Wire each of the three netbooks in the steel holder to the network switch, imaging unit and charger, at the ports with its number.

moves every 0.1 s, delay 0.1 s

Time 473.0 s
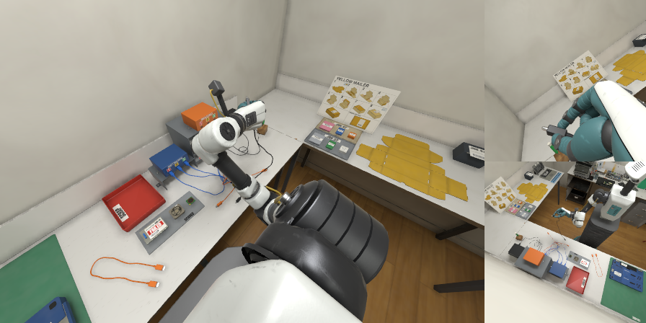C548 R506571377489530595598487516000t517536624i519557625m507546562r490543556l478542550e524624306 E450548

R509531527493496495500t503525489
R506533526493496496500t505525489
R503533526493496497500
R500534526492496497500
R497534526492495498500
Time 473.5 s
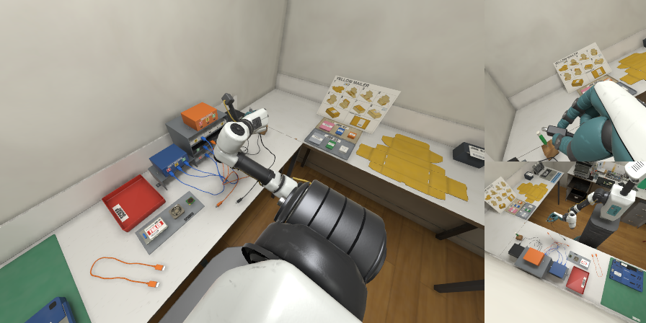C548 R510589391485542589595482524000t516537624i517557625m507546562r490543556l478542550e550617311 E450548

R494534526492494498500
R491534526491494498500
R487532525491493498500
R484531525492492499500
R482530525493492499500
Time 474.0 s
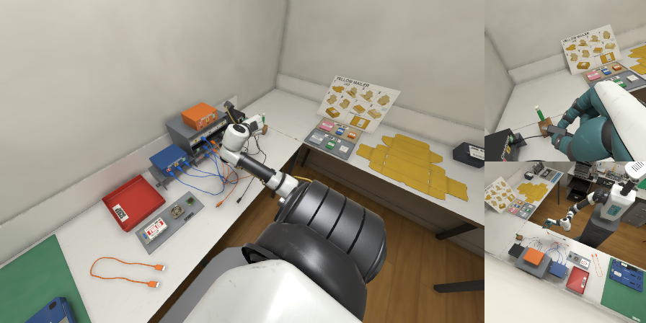C548 R506607405478556580592484537000t517537624i517557625m507546562r490543556l478542550e551616311 E450548

R481530525493492499500
R479529525492491499500
R477529525492491500500
R475527524493491500500
R474526523493491499500
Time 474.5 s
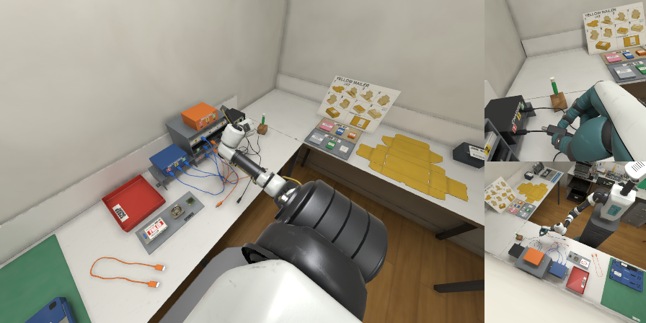C548 R496624418468566568585489551000t517537624i517557625m507546562r490543556l478542550e541618313 E450548

R472523524493490499500
R470521524493490500500
R468518524493491500500
R467516524494491499500
R471511520495492499500
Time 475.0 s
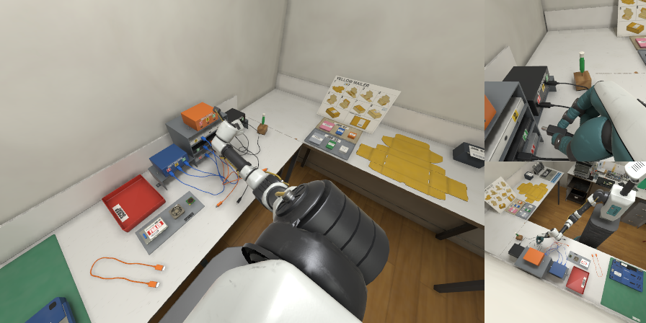C548 R481637430458574552576496565000t517537624i517557625m507546562r490543556l478542550e524616318 E450548

R477507514496493500500
R484503509497495500500
R489501505498497500500
R494499502t503518493i502482492
Rt502510497i501489496
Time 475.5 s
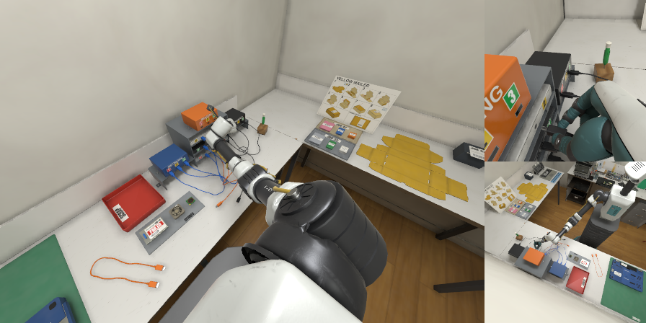C548 R472641436454577543569500572000t517536624i516557625m507546562r490543556l478542550e510610324 E450548

hold
hold
Rt501512496
hold
hold
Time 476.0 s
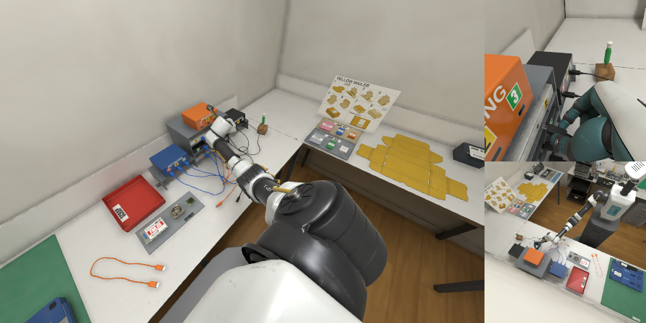C548 R472641437454577544569500572001t518536624i516557625m507546562r490543556l478542550e510610324 E450548

hold
hold
hold
hold
Rt500511496
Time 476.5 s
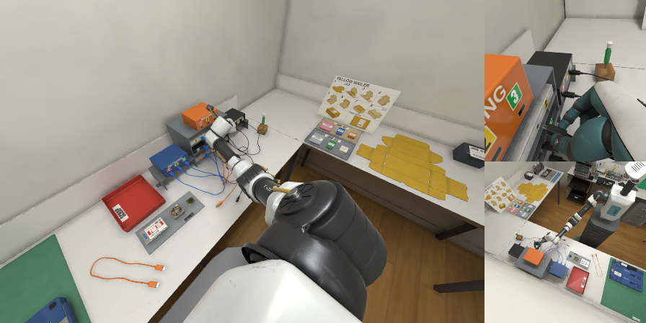C548 R472641437454577544569500572001t518536624i516558625m507546562r490543556l478542550e510610324 E450548

hold
R500497499499499499500
R500497500497497496500
R500496501495496494500
R500496501494495493500
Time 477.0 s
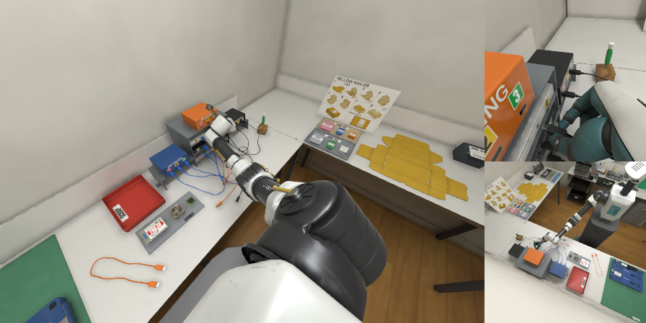C548 R472641437456580540567500574001t518536624i516557625m507546562r490543556l478542550e509609324 E450548

R500497500495496494500
hold
R500498498
R500497498500500500500
hold
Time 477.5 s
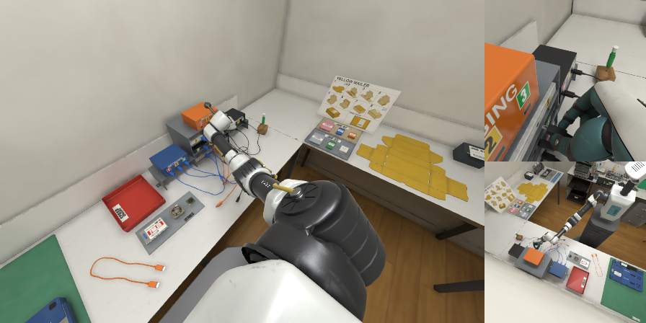C548 R472641437460585534564500577001t518536624i516557625m507546562r490543556l478542550e507605327 E450548

Rt499511497
R499498499
R498497499500502499500
R497497500
hold
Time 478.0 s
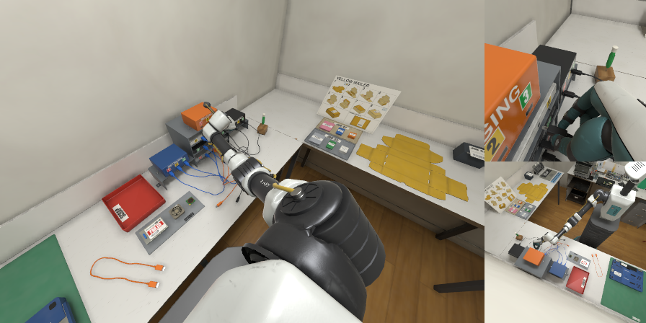C548 R471640437461585534565500576001t517535625i516557625m507546562r490543556l478542550e506605327 E450548

R498498500
R498497500
R498497501501501500500
R498498501
R498498501500501500500
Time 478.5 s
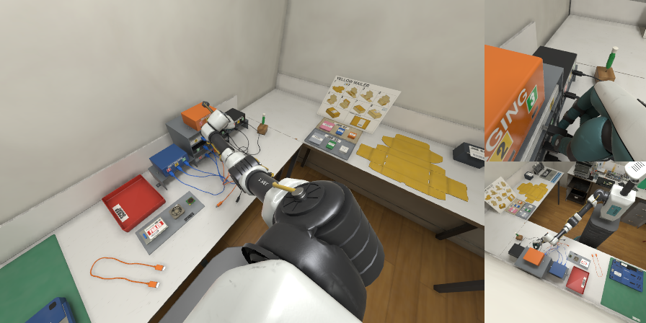C548 R470640439461585535566499575001t516535625i516557625m507546562r490543556l478542550e503603328 E450548

hold
Rt502515495i502486495
Rt503517494i503483493
Rt503520493i503481492
Rt504522492i504479491
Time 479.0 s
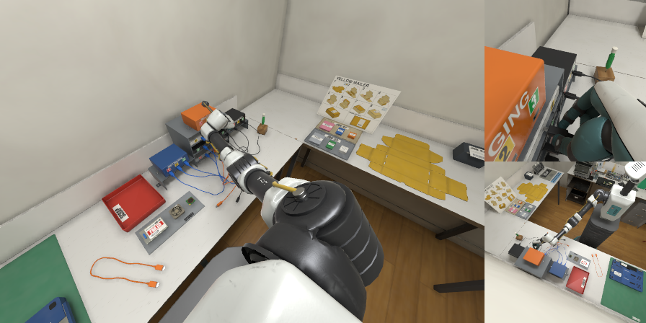C548 R470640439462585535566499575001t515536624i516557625m507546562r490543556l478542550e502602328 E450548

Rt504524490i505477489
Rt504525489i505475488
hold
hold
hold
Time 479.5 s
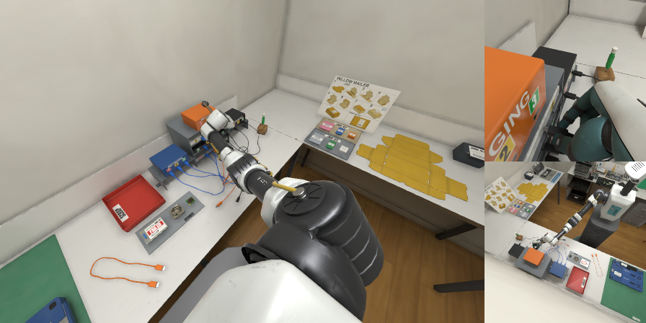C548 R470640439462585535566499575000t516537624i516557625m507546562r490543556l478542550e502602328 E450548

hold
hold
hold
hold
R497499498501504501500t505529486i506471484l501500501
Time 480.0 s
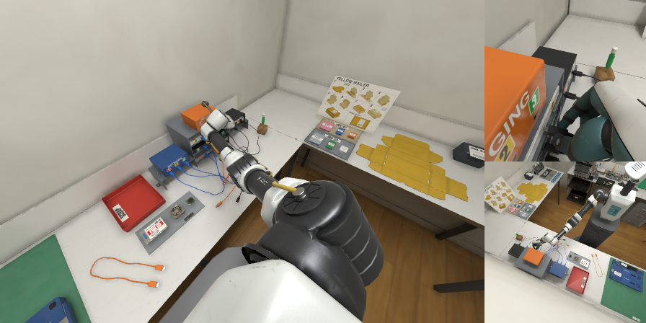C548 R470640439462585535566499575000t516537624i516557625m507546562r490543556l478542550e502602328 E450548

R496499498502508502500t507540477i509461475
R494499498502510502500t507541475i509460473
R494498498502511502500t508542475
R493498499503511502500i510459473
R492499500504511503500
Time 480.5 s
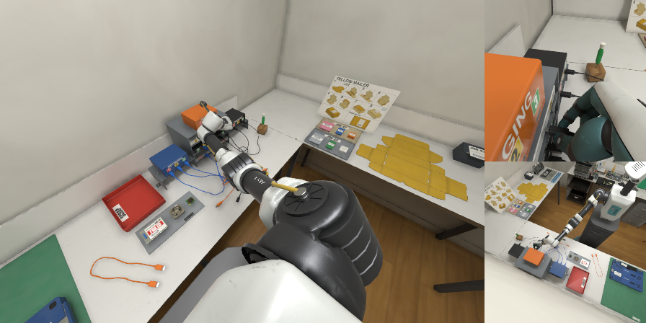C548 R468641439466583544578499563000t515538623i516558625m507546562r490543556l478542551e497600328 E450548

R492499501504510503500t508540476i510458472
R491499502504508503500
R490498502504506503500t510537478i510456471
R490498502503504503500
R491498502502502502500t513533480i512453469
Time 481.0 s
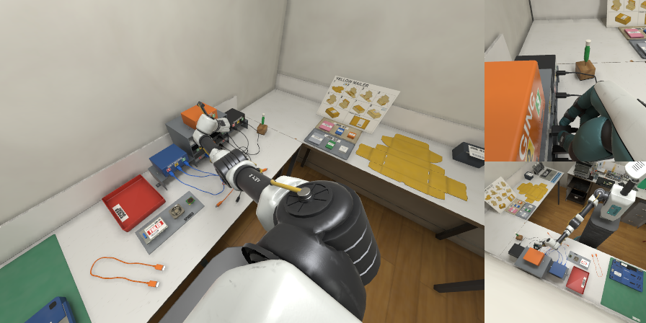C548 R467641440469579552586499551000t511543622i515562626m507546562r490543556l478542551e492596329 E450548

hold
Rt514531482
hold
hold
R491500500
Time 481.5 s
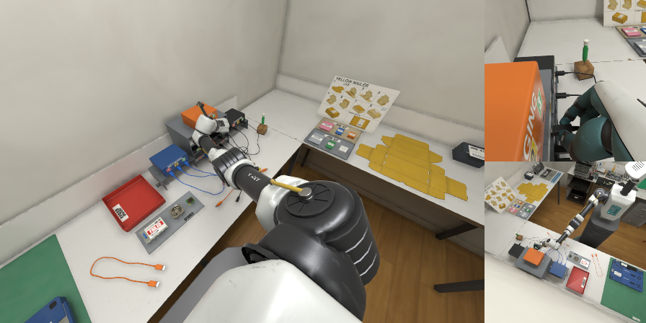C548 R466641440470579554587499550000t511544621i515563626m507546562r490543556l478542551e491595329 E450548

R490501499
R489500499t515530482
R490497499501499501500
R491496501t513529483i513450468
R492498502
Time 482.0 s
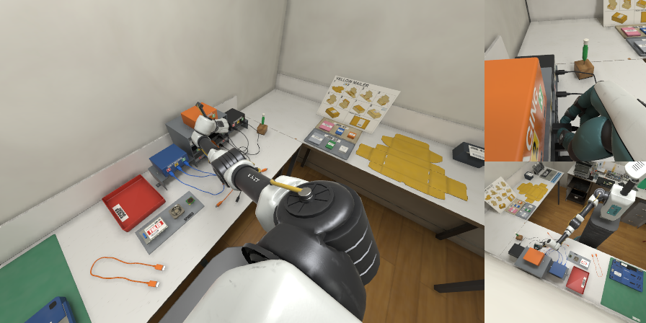C548 R466641440470579554587499550000t514545621i515565626m507546562r490543556l478542551e490596328 E450548

Rt512528484
hold
hold
R493499502501493501500
R492500502500489501500
